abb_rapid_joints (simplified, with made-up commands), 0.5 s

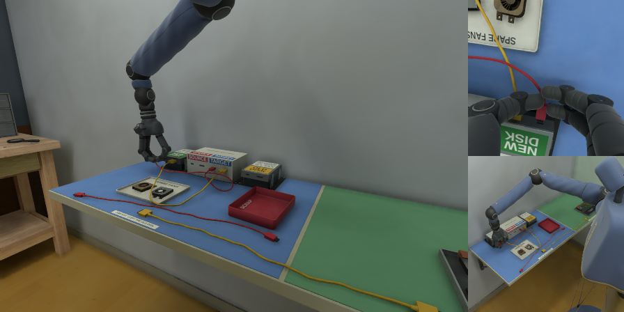R joints 93 23 -116 81 -71 4 81, 854 -171 52, -3 -11 -99, 40 91 -11, 0, tips 0 -14 159, 15 2 160, -15 11 161. Torso joints 824. Base. Camera -88 -477 332, 97 -2 -26, -1 -100 2
MoveAbsJ [92.6,23.1,-116.4,80.7,-71.4,3.9,81.4], v10, fine, tool0;
g_MoveTo 0.0;
Set_thumb [0.0,-14.0,159.2];
Set_index [15.2,1.8,159.9];
Set_middle [-15.2,11.5,161.5];
Set_torso [824.2];
Set_base [0.0,0.0,0.0];

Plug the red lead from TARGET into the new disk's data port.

MoveAbsJ [92.6,22.7,-116.7,80.3,-71.6,3.8,80.8], v10, fine, tool0;
Set_thumb [0.0,-8.8,156.0];
Set_index [15.2,-1.3,157.8];
Set_middle [-15.2,4.5,158.4];
